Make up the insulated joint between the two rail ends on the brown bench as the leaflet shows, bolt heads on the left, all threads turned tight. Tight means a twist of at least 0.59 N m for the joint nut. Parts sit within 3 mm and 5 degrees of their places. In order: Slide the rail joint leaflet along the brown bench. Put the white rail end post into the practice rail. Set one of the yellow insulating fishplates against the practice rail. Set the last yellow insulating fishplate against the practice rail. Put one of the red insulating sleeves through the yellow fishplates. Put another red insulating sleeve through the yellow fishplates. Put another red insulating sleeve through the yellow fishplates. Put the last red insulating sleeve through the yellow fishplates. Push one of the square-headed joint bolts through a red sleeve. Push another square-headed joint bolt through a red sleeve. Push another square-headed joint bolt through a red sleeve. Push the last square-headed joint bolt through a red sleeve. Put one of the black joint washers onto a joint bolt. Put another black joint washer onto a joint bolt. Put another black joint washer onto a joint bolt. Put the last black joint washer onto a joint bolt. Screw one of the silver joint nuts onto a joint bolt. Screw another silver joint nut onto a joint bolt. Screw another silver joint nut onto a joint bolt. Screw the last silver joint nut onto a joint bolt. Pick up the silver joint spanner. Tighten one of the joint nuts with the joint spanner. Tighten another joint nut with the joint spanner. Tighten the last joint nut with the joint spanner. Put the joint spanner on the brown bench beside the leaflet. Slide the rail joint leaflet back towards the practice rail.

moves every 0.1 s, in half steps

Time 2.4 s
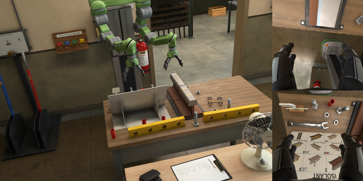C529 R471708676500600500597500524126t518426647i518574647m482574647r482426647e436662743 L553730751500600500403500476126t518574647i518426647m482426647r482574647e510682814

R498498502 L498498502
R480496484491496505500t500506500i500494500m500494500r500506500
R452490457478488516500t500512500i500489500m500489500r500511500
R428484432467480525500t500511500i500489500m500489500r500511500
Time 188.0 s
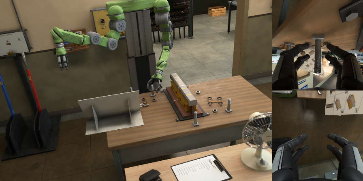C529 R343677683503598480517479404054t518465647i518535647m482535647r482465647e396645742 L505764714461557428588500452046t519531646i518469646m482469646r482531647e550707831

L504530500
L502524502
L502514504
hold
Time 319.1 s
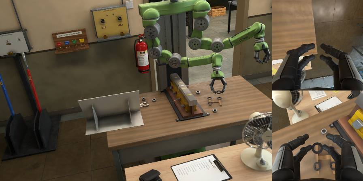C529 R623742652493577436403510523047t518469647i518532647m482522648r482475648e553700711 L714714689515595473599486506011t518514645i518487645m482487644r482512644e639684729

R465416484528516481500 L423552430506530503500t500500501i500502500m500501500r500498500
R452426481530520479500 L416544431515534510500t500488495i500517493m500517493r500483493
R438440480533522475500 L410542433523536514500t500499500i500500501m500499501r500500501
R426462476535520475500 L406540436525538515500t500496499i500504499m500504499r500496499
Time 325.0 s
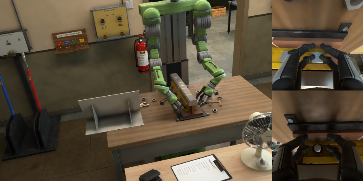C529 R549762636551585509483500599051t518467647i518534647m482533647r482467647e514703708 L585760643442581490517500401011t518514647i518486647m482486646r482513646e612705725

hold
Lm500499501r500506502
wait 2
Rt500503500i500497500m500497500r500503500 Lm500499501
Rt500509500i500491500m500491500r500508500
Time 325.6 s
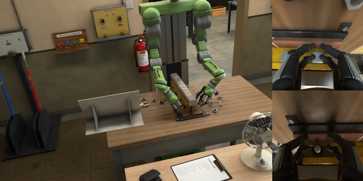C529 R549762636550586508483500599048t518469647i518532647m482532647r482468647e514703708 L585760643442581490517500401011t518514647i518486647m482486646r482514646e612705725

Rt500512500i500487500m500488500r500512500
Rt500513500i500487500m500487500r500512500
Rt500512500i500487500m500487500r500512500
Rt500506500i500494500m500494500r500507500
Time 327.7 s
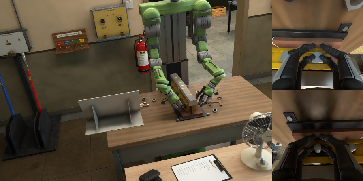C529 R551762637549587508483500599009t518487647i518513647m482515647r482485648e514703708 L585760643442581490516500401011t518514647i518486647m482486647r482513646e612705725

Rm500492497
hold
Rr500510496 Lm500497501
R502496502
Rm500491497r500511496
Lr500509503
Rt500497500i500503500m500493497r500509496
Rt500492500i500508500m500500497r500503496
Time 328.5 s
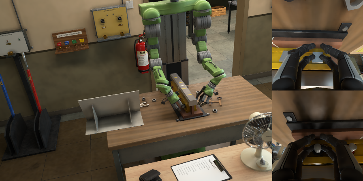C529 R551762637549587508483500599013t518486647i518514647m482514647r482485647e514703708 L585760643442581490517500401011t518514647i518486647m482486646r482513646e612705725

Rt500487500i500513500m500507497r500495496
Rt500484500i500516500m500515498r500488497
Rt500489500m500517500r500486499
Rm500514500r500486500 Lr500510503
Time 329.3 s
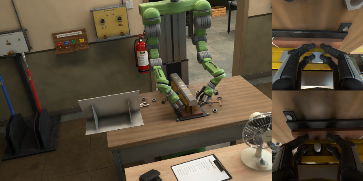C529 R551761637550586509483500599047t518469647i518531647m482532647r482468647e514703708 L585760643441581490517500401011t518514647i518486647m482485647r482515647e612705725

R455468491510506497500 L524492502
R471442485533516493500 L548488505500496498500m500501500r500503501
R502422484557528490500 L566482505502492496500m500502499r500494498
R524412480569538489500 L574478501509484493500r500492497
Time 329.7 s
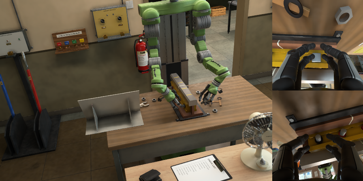C529 R547749634557579523497474596047t518469647i518532647m482532647r482468647e513696699 L595758643443581489520501402011t518514647i518486647m482485647r482519648e613704725

R532414483569546491500 L577474496513476491500m500501499
R541408494562554498500 L577474496515470489500m500501499
R550400507558560506500e506452503 L575472497515466487500e507492493
R566402525553556511500e514478525 L572472499515462487500r500499500
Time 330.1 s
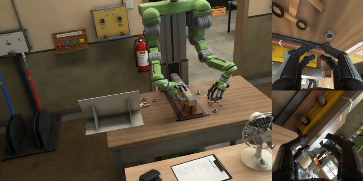C529 R557730633568567530531437571047t518468647i518532647m482532647r482468647e513683691 L611753642452587486542509409011t518514647i518486647m482486646r482515646e615702724

R583416538553548513500e517498528 L572472499515458487500e507494493
R599442550557534514500e525508511 L575474497515454487500
R609468553563524514500e529514489 L575474495515452487500
R611486555566512519500 L573474493515452487500
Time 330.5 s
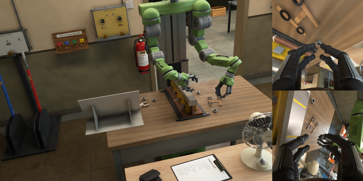C529 R577719643568561540552421532047t518469647i518532647m482532647r482468647e518684694 L627748641464592482569513429011t518514647i518486647m482486646r482514646e617700723

R607494559566504527500e546482460 L571474493513452487500
R602496565559500536500 L571474495509450487500
R595496570548502543500e557482474 L570474499507450487500
R589502573537504548500 L570474501507450489500
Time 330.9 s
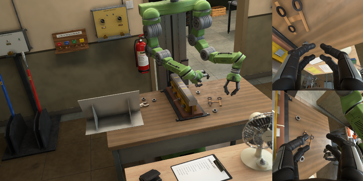C529 R597719656553557563573431501047t518469647i518532647m482532647r482468647e528680687 L642743640479596479590511458011t518514647i518486647m482486646r482514646e619697721

R583512573531504551500e562492486 L570472499505450488500
R574536568529502555500e566504483 L571474497503452490500e513480489
R562562561527502555500e568518481 L571474495501454490500e513478489
R543588553523504555500e562526482 L573474493499456490500e509484493
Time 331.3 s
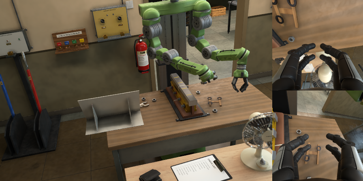C529 R610728670531560574593465489047t518469647i518532647m482532647r482468647e541680684 L657738639493597476599505491011t518514647i518486647m482486646r482514646e622693719

R525608547517506554500 L571474495499460492500
R514618542511510549500 L567474497499466494500
R511616535506512541500 L560474498499472494500
R506602525502508524500 L546482501498480496500
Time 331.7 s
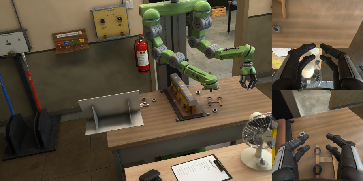C529 R614751677515560578598498482047t518469647i518532647m482532647r482468647e552686681 L672733638502597475599501514011t518514647i518486647m482486646r482514646e626691716

R503578512497504510500 L532486499498488496500
R500544504 L516492500498494498500
hold
R496502500
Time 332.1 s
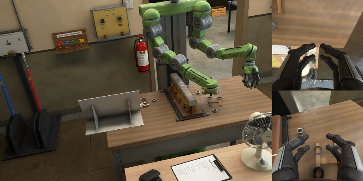C529 R614759678515561578598500481047t518469647i518532647m482532647r482468647e554690680 L675732638504596474598501518011t518514647i518486647m482486646r482514646e628690715

R496500502
hold
hold
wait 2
R500500502 L500498502
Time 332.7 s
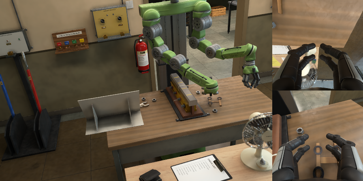C529 R614759678515562577598500481047t518469647i518532647m482532647r482468647e554690680 L675732638504596474598501518011t518514647i518486647m482486646r482514646e628690715

hold
hold
hold
R498514502
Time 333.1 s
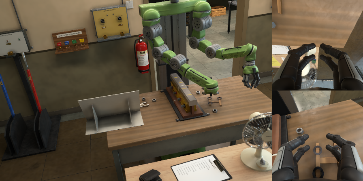C529 R614759678515562577598500481047t518469647i518532647m482532647r482468647e554690680 L675732638504596474598501518011t518514647i518486647m482486646r482514646e628690715

R498530502
R498538502
R498534500
R498528502
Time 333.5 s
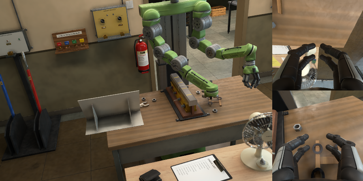C529 R614767678515561578598500481047t518469647i518532647m482532647r482468647e556692678 L675732638504596474598500518011t518514647i518486647m482486646r482514646e628690715

R498522502
R498512502
R496504502500500500500
hold
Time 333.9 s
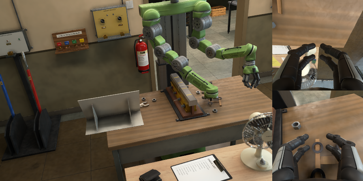C529 R614769678515561578598500481047t518469647i518532647m482532647r482468647e557692677 L675732638504596474598500518011t518514647i518486647m482486646r482514646e628690715

hold
Rm500495500r500505500
Rm500496501r500504501
Rm500496501r500504501
Rm500495501r500505501
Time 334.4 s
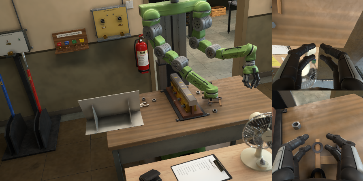C529 R614769678515561578598500481047t518469647i518532647m482528647r482472647e557692677 L675732638504596474598501518011t518514647i518486647m482486646r482514646e628690715

Rm500494500r500506500
Rm500494499r500506499
Rm500493499r500507499
Rm500492499r500507499
hold
Rm500493498r500507498
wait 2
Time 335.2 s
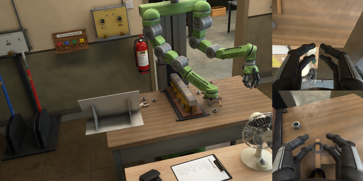C529 R614769678515561578598500481047t518468647i518532647m482523648r482476648e557692677 L675732638504596474598501518011t518514647i518486647m482486646r482514646e628690715

R498480502e491502507
R498462502e487504513
R498454502e487498513 Le502504496
R498460504
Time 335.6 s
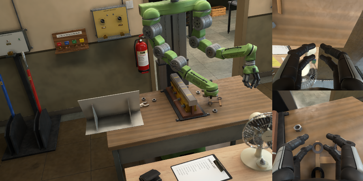C529 R614763678515562577598500481047t518468647i518532647m482523648r482476648e555693680 L675732638504597474598501518011t518514647i518486647m482486646r482514646e628690715

R498474502
hold
hold
R498498502
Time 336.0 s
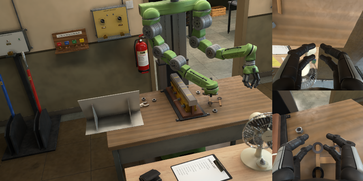C529 R614760678515562577598500481047t518468647i518532647m482523648r482476648e554692680 L675732638504596474598501518011t518514647i518486647m482486646r482514646e628690714

hold
B495504500
B486511499
B475519499
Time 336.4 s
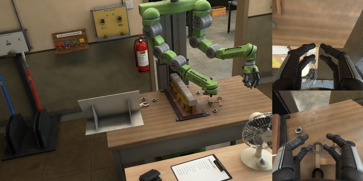C529 R615760680515561578598500481047t518468647i518532647m482523648r482476648e555692683 L676732639505597475598500518011t518514647i518486647m482486646r482514646e629690717

B465526499
B457532499
B451537498
L502498502500500500500 B447541498
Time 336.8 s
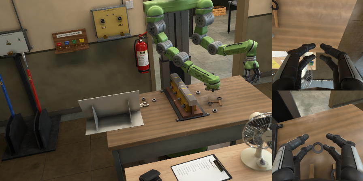C529 R624760699515561577598500481047t518468647i518532647m482523648r482476648e564692701 L685732658504596474598500518011t518514647i518486647m482486646r482514646e638690735

B445542498
L498500498 B446541498
B449538498
B455534498
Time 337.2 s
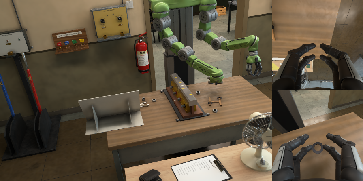C529 R637760723515562577598500480047t518468647i518532647m482523648r482476648e576692725 L698732682504597474599500517011t518514647i518486647m482486646r482514646e651690759

B462529498
B470523499
B480515499
B491507500
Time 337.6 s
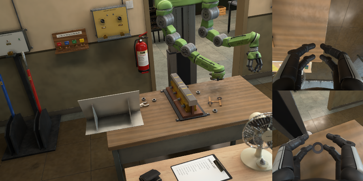C529 R644760738516562577598500480047t518468647i518532647m482523648r482476648e584692740 L705732697504596474599501517011t518514647i518486647m482486646r482514646e658690773

hold
hold
hold
hold
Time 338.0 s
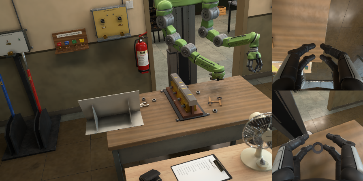C529 R644760737516561578598500480047t518468647i518532647m482523648r482476648e584692740 L704732695504597475599500517011t518514647i518486647m482486646r482514646e658690773

hold
hold
hold
hold
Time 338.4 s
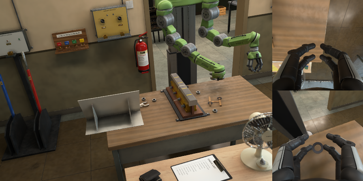C529 R644760738516562577598500480047t518468647i518532647m482523648r482476648e584692740 L705732697504597474599500517011t518514647i518486647m482486646r482514646e658690774

hold
R487470493497498492500 L476502500500504500500
R477436486496496481500 L454508501500510502500
R468406475493496471500 L429512503502518502500
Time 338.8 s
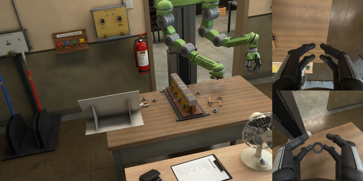C529 R642755736519562576598494481047t518468647i518532647m482523648r482476648e580692742 L701733696503597474599501514011t518514647i518486647m482486646r482514646e657691775

R465394466490496461500 L415514502502522504500
R460392456487496452500 L406518499502528504500
R455398451483496450500 L404522498501532506500
R443416446479498452500 L406522499501534506500
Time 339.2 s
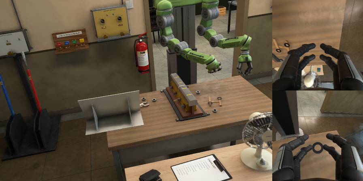C529 R636736729534561572593467484047t518468647i518532647m482523648r482476648e568688746 L685736696497597475600503498011t518514647i518486647m482486646r482514646e651693778

R431434445475500453500 L408520499501536508500
R417458443468498455500e442516520 L406520499499538508500e492500503
R409476443462498456500e467512509 L406520499497540508500e485510507
R402490440458498458500 L406520499495542510500
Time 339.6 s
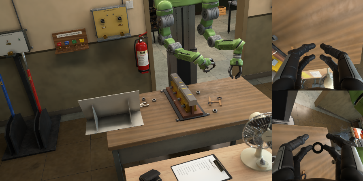C529 R620724715556560557575434497047t518468647i518532647m482523648r482476648e556690751 L663741695485596478595508469011t518514647i518486647m482486646r482514646e647694781

R398496439454496459500 L408518499495544510500
R394500439449494463500 L408520499495544512500
R394500439445490464500 L408522499493544511500
R389500443441488468500 L408522499491542511500
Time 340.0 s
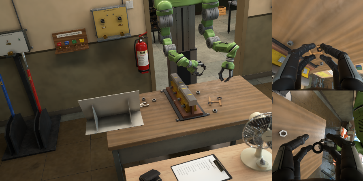C529 R602723703569560541556420521047t518468647i518532647m482523648r482476648e547694754 L646745694474595481582512444011t518514647i518486647m482486646r482514646e645697781

R387500444438488474500 L408520499489542511500
R387502448436486477500e464500496 L408518499489542511500
R384502452435484483500e464488494 L410520499489540513500
R382502458435482489500e465480490 L410520499487538513500
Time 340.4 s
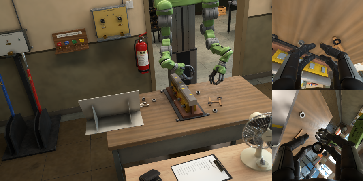C529 R577724690578559520536431563047t518468647i518532647m482523648r482476648e540695753 L624750694460590485558512420011t518514647i518486647m482486646r482514646e643699780

R381504464438480496500e463478486 L408522499487536513500
R382512470442476500500e464474482 L408520499487534511500
R384526476445472507500e462476478 L410520499487532511500
R391548487451468511500e464482478 L410520499485530511500
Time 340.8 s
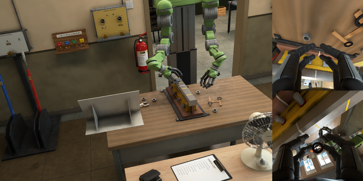C529 R553727683577563507522463590047t518468647i518532647m482523648r482476648e532690750 L605754693450586488536508407011t518514647i518486647m482486646r482514646e640701778

R400566496456464516500e470494479 L408520499487528511500e493510493
R415584508462460520500e483498488 L408520499487524509500e482514482
R428594513468460523500 L412518497489518507500
R442604514474462521500 L424516496493512505500
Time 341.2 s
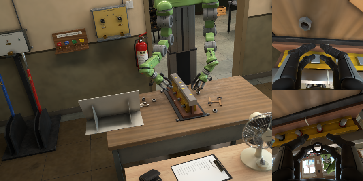C529 R535743683568573508498490599047t518468647i518532647m482523648r482476648e527690747 L585759693444582490518501402011t518514647i518486647m482486646r482514646e637704774

R461602510478468516500 L440512496
R497582510485480511500 L460508496
R529552509 L476504500
R531524507 L488498501
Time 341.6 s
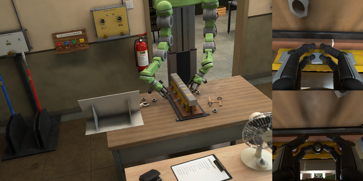C529 R532760684561578511483500599047t518469647i518532647m482523648r482476648e527700747 L577761692443582491516501401011t518514647i518486647m482486646r482513646e634704772

Lr500501501
hold
R496500502 Lm500499501
hold
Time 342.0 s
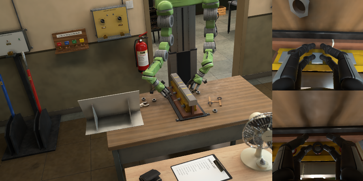C529 R534761685560579510483500599047t518469647i518532647m482523648r482476648e528701748 L577761692443581491517500401011t518514647i518486647m482487646r482514646e634704772

hold
Lr500501501
hold
R500500502
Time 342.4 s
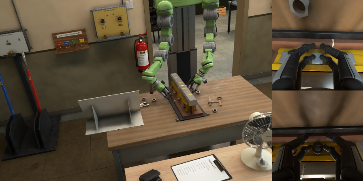C529 R534761685560579510484500599047t518469647i518532647m482523648r482476648e528701748 L577761692442581491517500401011t518514647i518486647m482487646r482514646e634704772

R506500503 L488498499m500498502r500501502
R516502504
R520502504500498500500
R521502506
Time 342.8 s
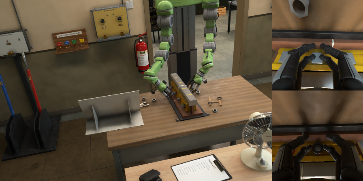C529 R538762685560579510483500599047t518469647i518532647m482523648r482476648e530701749 L577761692442581491516500401011t518514647i518486647m482487647r482513647e634704772

R520500504
R518500504 Lm500498501r500502501
R516500504
R516500506
